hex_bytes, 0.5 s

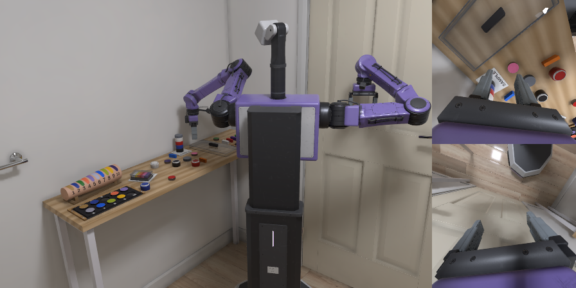R 661 477 1753, 0 100 0, -97 0 23, 94. L -151 652 2027, 0 100 -1, 6 -1 -100, 48. Base. Camera 756, -2 33 94, 100 5 0

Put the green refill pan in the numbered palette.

800800800800800800000B332EE9318008008007CD800800800
